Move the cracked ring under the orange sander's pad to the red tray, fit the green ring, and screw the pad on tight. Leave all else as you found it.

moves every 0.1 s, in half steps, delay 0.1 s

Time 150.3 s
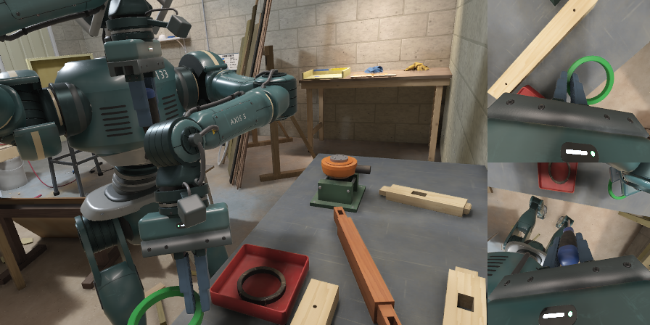C520 R462527385500600500490500400028e405492341 L481580335503595469401500490008e518526416

B502524547
B503528557
B503532564
B503535569
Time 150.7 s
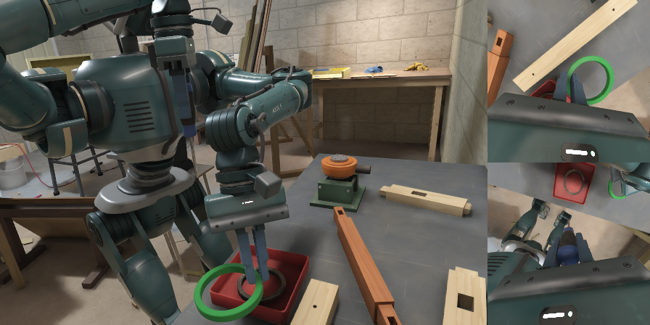C520 R478527396500600500503500400028e428492345 L504580348507595470403500477008e530526434

B502537573
B502537575
B502536573
B503535569
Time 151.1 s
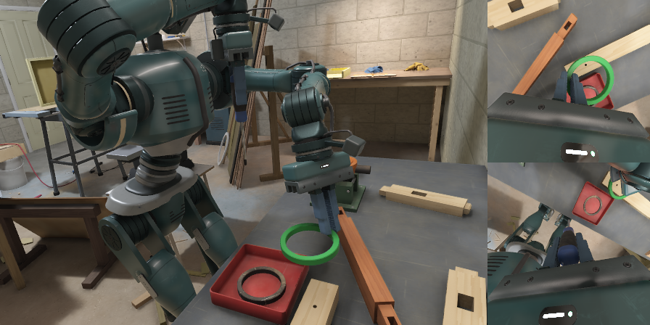C520 R502527417500600500524500403028e463492357 L536580376513595472409500458008e544526465

B503532563
B502528556
B502523546
B501517535
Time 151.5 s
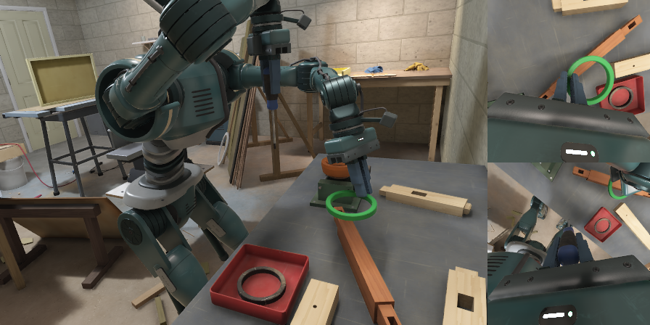C520 R519527441500600499542500409028e491492374 L560580406518595474419499441008e551526495

B501511522
B501505510
hold
hold
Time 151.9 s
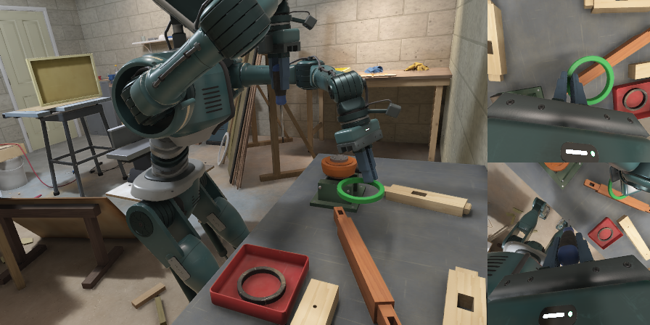C520 R524527451500600499548499412028e501492382 L568580419520595476423500436008e553526508

hold
hold
hold
hold
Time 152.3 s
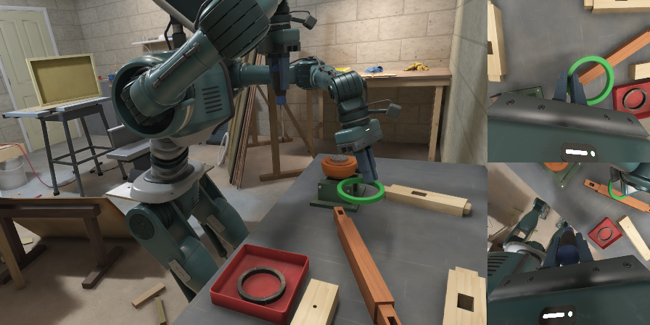C520 R524527450500600500548500412028e501492382 L568580419520595476423500436008e553526507

L500490523500496500500
L502480549500494503500
L502470578499490504500
L500466596499488504500
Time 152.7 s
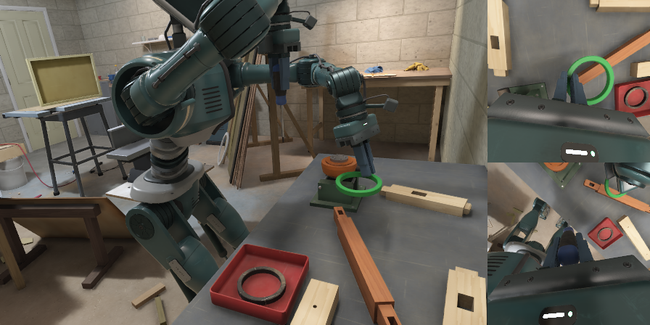C520 R524527450500600500548500412028e501492382 L568577426520595476425499434008e555525512

L502466606499486504500
L502470609500484503500
L503478610501484501500e507486603
L502484612501484501500e499486603
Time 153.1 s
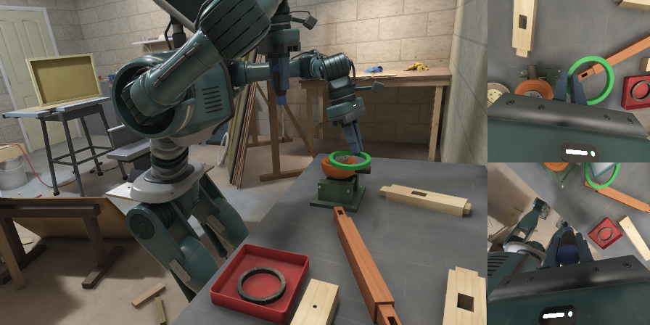C520 R524527450500600500548500412028e501492382 L569570450521595478434497425008e559522538

L504494615503484500500e493494603
L503506613501484499500e485500603
L503512605501482496500
L500526593503484497500
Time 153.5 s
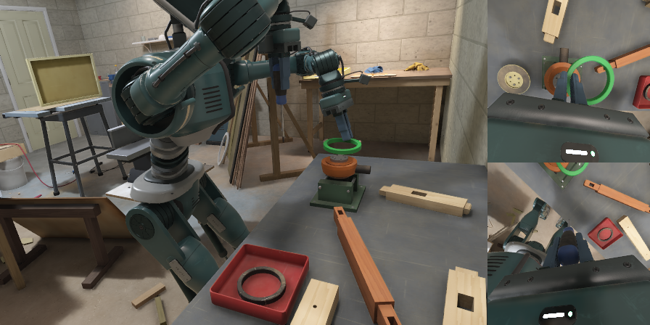C520 R524528450500600500548500412028e501493382 L569571473525595481443498418008e557521559

L504528561504486499500
L503530528503490500500
L501522507
L500510503
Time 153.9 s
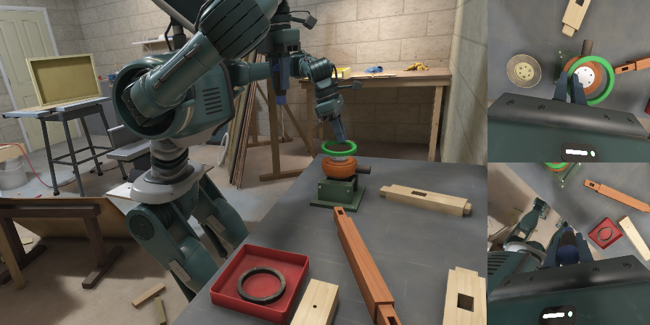C520 R524527450500600500548500412028e501492382 L570576481526595484449500414008e555523565

hold
hold
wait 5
L499500499
hold
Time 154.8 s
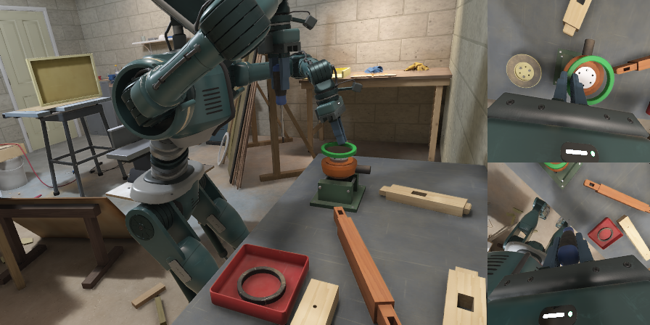C520 R524527450500600500548500412028e501492382 L570576482526595485449500414008e555524565

hold
hold
L501516499
L501532499499498499500
L500536500
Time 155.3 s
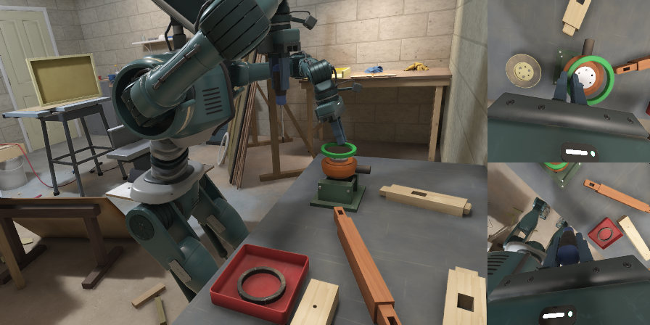C520 R524527450500600500548500412028e501492382 L570577481526595484449500414008e555524565

L501526501
L503516506
L504510507
L503508506
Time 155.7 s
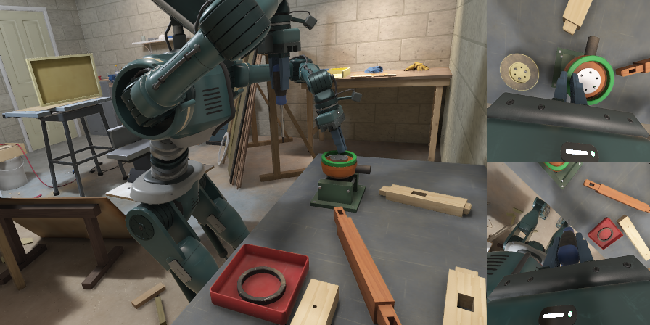C520 R524527450500600500548500412028e501492382 L570583482527595484450500413008e555527566

L501510501500500500508
hold
hold
hold
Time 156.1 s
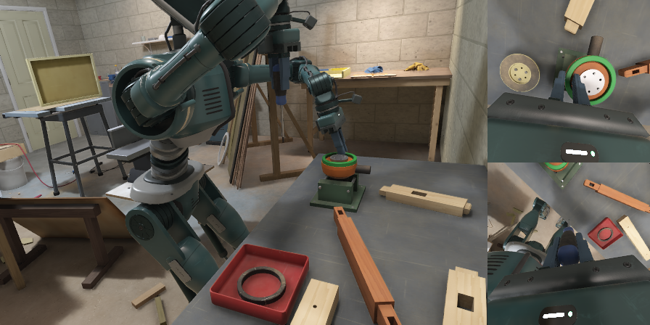C520 R524527450500600500548500412028e501492382 L570585482527595484450500413016e554528566

L500500500
L501500504
L503500506
hold
L500498500
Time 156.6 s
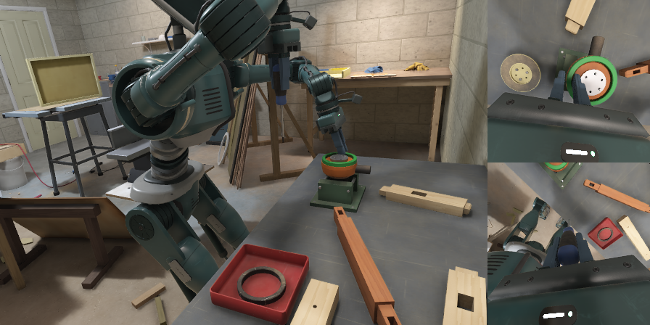C520 R524527450500600500548500412028e501492382 L571585483527595484450500413016e554528567

L499490499
L499478496
L499468496
L499464499
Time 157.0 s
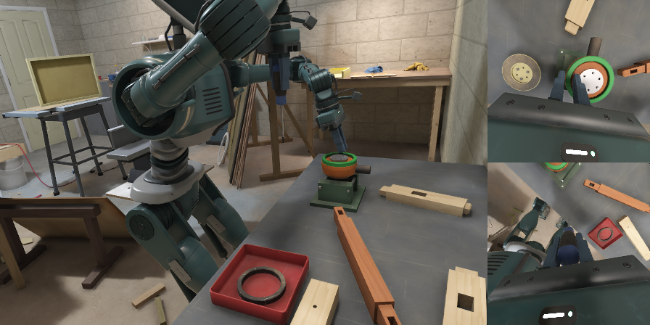C520 R524527450500600500548500412028e501492382 L571582483527595484450500413016e554527567

L499476501
hold
L500500500
hold
L501498504501500501522
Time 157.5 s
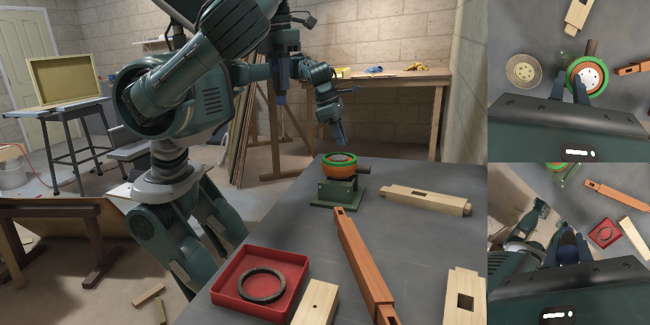C520 R524527450500600500548500412028e501492382 L570578483527595484450500413016e554525567

L504492521501494504500
L510486544503486508500
L514488571504478513500
L517496590506474517500e472492559
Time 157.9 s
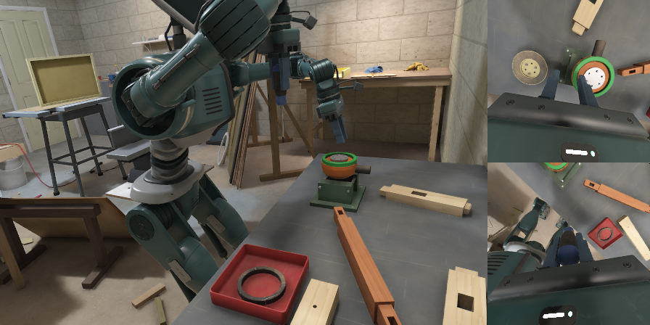C520 R524527450500600500548500412028e501492382 L572576491523597488458499409038e552524572

L519518598504474518500e466498562
L519538598506474517500
L517556590504476516500
L516562583506480514500
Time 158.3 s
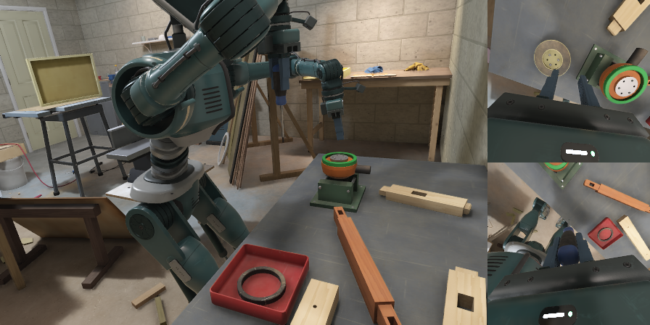C520 R524527450500600500548500412028e501492382 L576582511512599495475498403038e545525584

L514570576504482513500
L513574569503484511500
L510578558504484510500
L507574544503486508500
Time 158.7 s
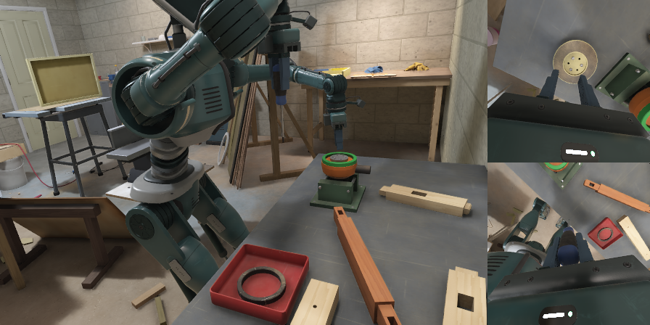C520 R524527450500600500548500412028e501492382 L579596524505600498486499401038e541529589

L504558524503490506500
L501538510501494504500
L500520500
L499508499500498500500
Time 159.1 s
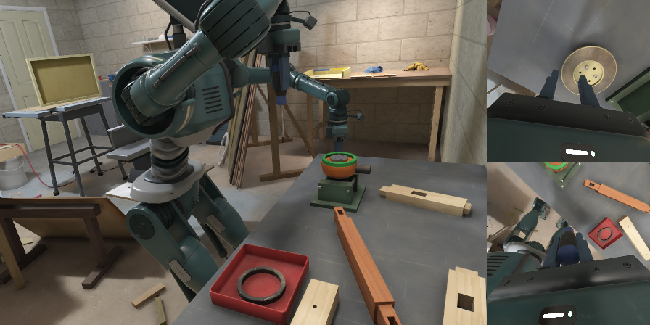C520 R524527450500600500548500412028e501492382 L580606528500600500493500400038e540533590

L500502500
L500500500
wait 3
L501514499
L501528499501500501500
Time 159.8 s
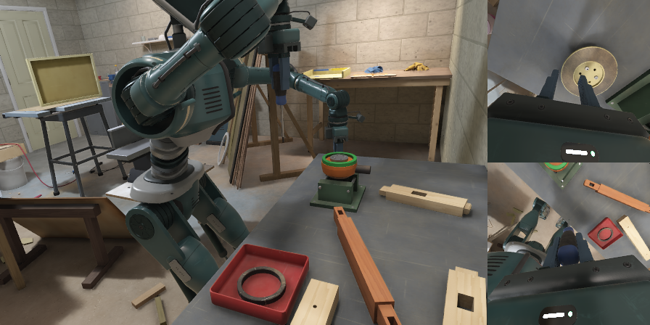C520 R524527450500600500548500412028e501492382 L580607528501600500493500400038e540534590

L500532500e507506490
L501524501e503500497
L500512500
hold
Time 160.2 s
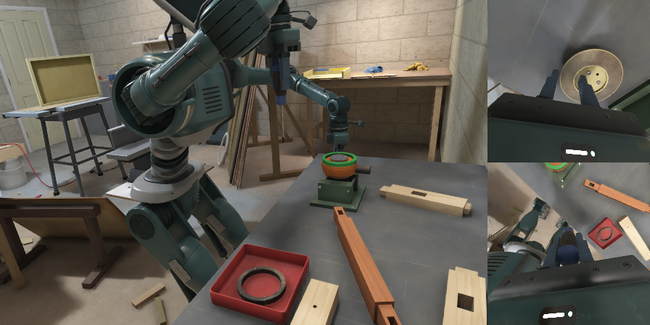C520 R524527450500600500548500412028e501492382 L580613528500600501493500400038e541535588

L500500500
L500500500500500500462
hold
hold
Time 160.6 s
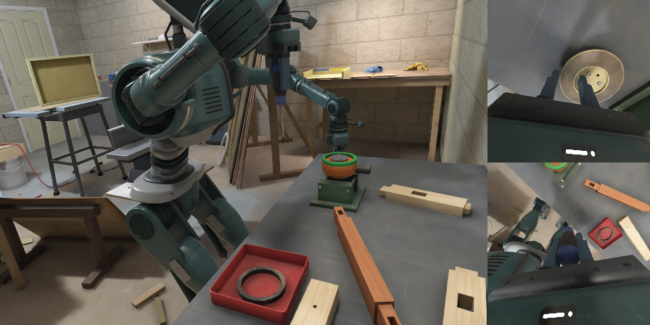C520 R524527450500600500548500412028e501492382 L580613528500600500493500400030e541535588

hold
hold
L500498500
L500494500
L500490500
